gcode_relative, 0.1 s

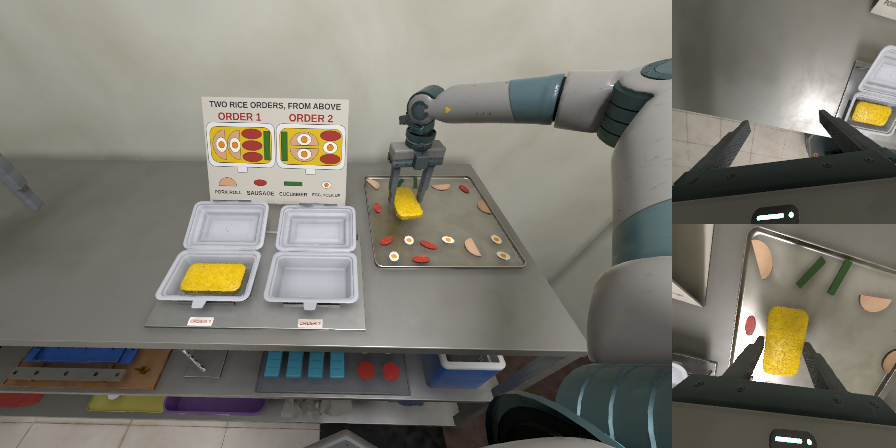R 636 -411 873, 0 0 -100, -21 -98 0, 72. L 646 427 1053, 0 0 -100, 0 -100 0, 128. Base. Head -19 44. Camera 134 -27 1346, 68 -23 -69, -32 -95 0

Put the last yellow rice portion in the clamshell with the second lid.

T1 G91 G1 X-7.5 Y14.2 Z8.2 A0.0 B-0.1 C4.4 S68.3
